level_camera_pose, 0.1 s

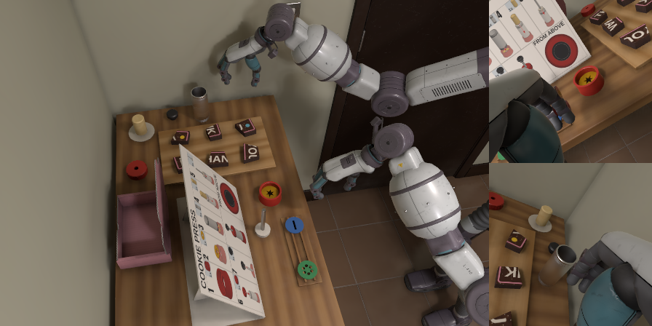R -16 976 1084, 1 100 -1, -98 1 21, 70, tips 22 13 153, 30 103 155, 6 103 155. L 260 1060 708, 0 100 1, 99 -1 17, 66, tips 21 -15 153, 30 -101 155, 6 -101 154. Base. Camera 2022, 0 80 60, 100 0 0
R496744521501600499402501521070t500500500i500500500m500500500 L565765427500600501599499517066t500500500i500500500m500500500 B500500500

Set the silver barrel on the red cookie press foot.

R481743521499600500403499526070
